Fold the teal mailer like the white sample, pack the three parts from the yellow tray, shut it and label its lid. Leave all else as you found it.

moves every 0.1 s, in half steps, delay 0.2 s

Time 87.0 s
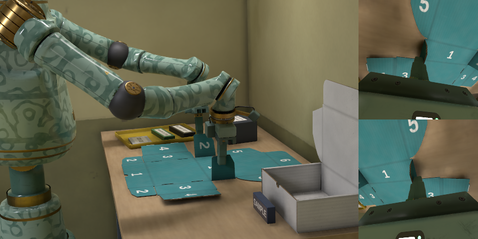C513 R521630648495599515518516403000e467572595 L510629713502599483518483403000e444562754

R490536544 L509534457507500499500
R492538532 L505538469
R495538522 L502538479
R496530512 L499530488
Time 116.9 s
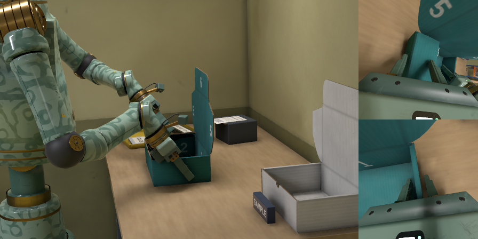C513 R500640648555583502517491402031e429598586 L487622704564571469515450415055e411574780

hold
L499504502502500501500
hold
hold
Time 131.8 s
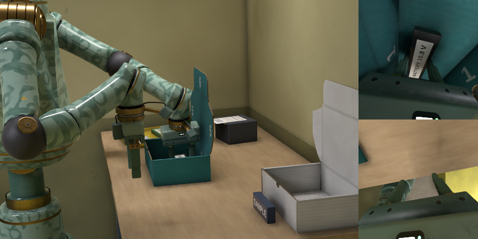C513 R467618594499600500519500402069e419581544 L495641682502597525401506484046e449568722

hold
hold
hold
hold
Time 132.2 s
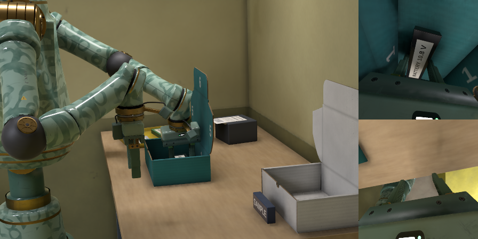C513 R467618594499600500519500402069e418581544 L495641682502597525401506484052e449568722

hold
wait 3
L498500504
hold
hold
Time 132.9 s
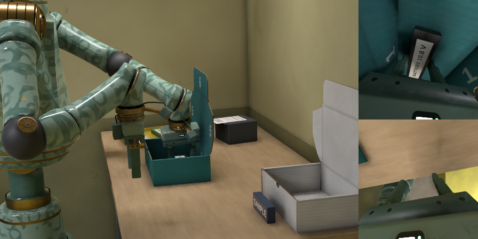C513 R467618594499600500519500402069e419581544 L495641682502597525401506484052e449568722

hold
L497476501
L497450501
L492416502500500504500
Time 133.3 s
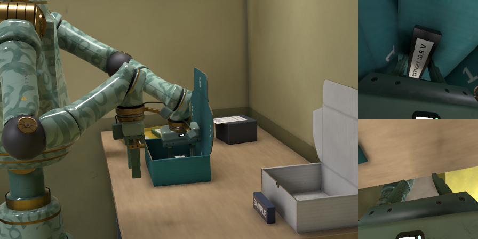C513 R467618594499600500519500402069e419581544 L495641683502597525401506484052e449568723

L483394507500500509500
L473400529499500511500
L468424556498498508500
L465454588499496506500
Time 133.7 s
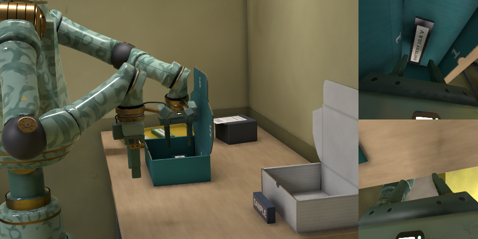C513 R467618594499600500519500402069e419581544 L493622684499597524401503484052e452562729

L465478613500496504500
L467492627501494503500
L473496633501492503500
L477498633501490503500
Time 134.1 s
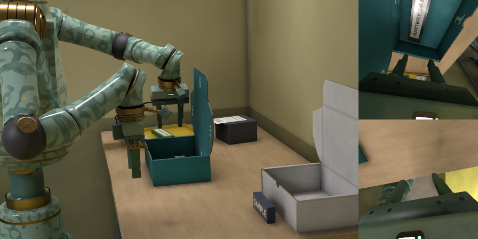C513 R467618594499600500519500402069e418581544 L486614704496597523402500482052e449555748

L480500632500490500500
L482500633500490500500e427498577
L484500632502490501500
L489500632502490501500
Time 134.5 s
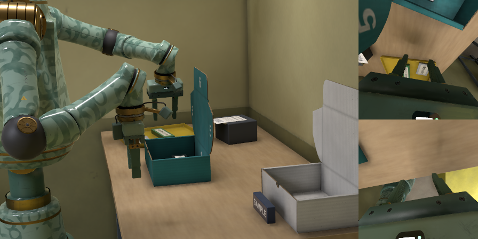C513 R467618594499600500519500402069e418581544 L481614732494597523403500476052e436553769

L491502633502490501507
L487516627500492500500
L485530623500492500500
L485548619501492498500
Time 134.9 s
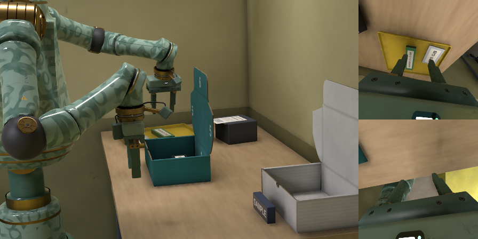C513 R467618594499600500519500402069e418581544 L479614760491597522405499469059e422551781

L487556606503492499500
L492538566
hold
hold
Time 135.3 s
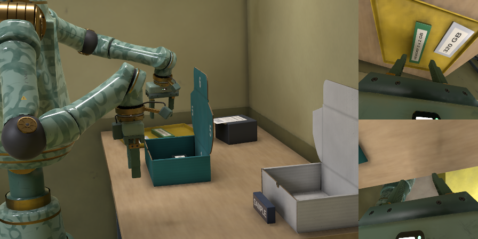C513 R467618594499600500519500402069e418581544 L476624783490597522407499463059e413553786

hold
hold
L500500500
hold
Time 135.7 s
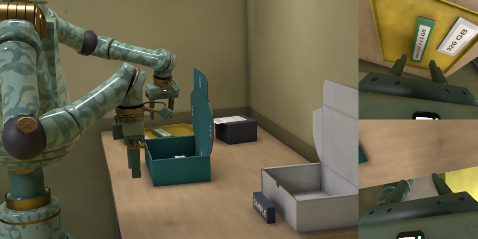C513 R467618594499600500519500402069e419581544 L476625784490597523407499463059e412553786

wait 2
L503542490
L504580484
L502572488
L500542496
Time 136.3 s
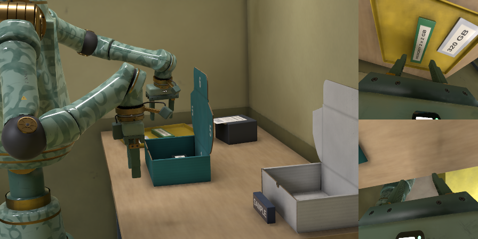C513 R467618594499600500519500402069e419581544 L476628784490597522407499463059e413555785

L500524500
L498518499
L500510500
hold
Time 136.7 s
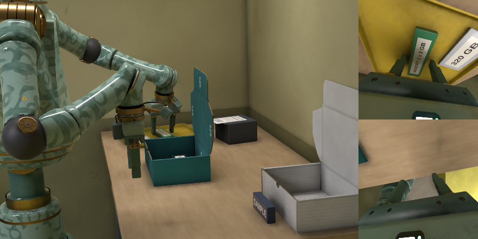C513 R467618594499600500519500402069e419581544 L477639782490597522407499463059e415560781

hold
L498498499500500500497
hold
L500500500500500500497
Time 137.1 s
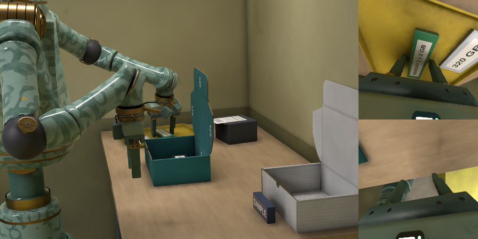C513 R467618594499600500519500402069e419581544 L477641782490597522407499463059e415561781

hold
L500498500500500500497
hold
L500498500500500500497
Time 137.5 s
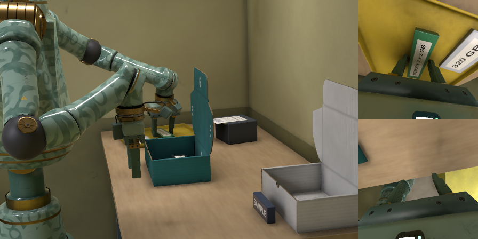C513 R467618594499600500519500402069e419581544 L477641782490597522407499463053e415561781

hold
L500500500500500500497
hold
L498500499500500500497
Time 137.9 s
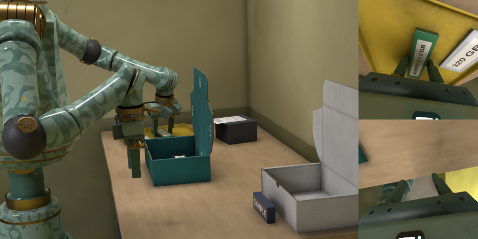C513 R467618594499600500519500402069e419581544 L477641782490597522407499463047e415561781

hold
L498500499500500500497
hold
L500496500
